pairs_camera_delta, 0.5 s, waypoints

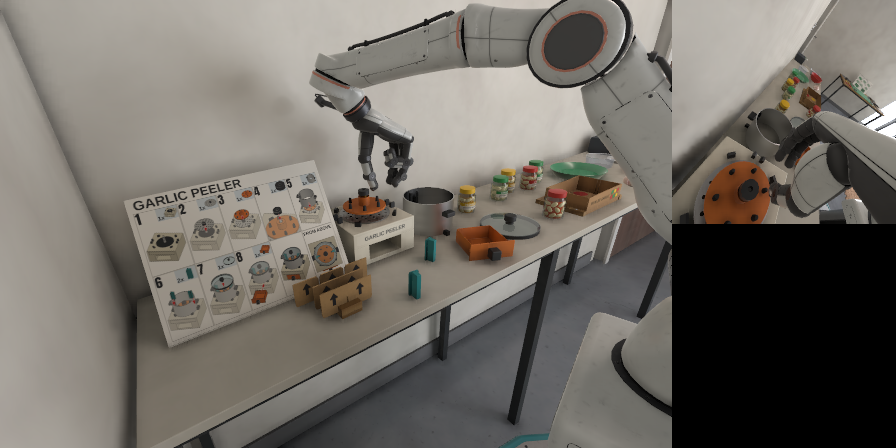R 123 -113 851, 7 90 42, 89 -25 38, 36, tips 20 38 176, 34 95 178, 8 96 177, -14 58 90, -31 56 82. Base. Camera 463, -8 -90 -42

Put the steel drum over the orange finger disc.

position x=+9 y=+1 z=-2 rotation rx=-0.1 ry=+0.3 rz=-0.3 grip=+1 thumb thumb_x=+1 thumb_y=-1 thumb_z=+0 index index_x=+0 index_y=+1 index_z=-1 middle middle_x=+0 middle_y=+0 middle_z=+0 ring ring_x=+0 ring_y=-1 ring_z=+3 little little_x=+1 little_y=+0 little_z=+3 | base forward=+0 left=+0 turn_left=+0.0
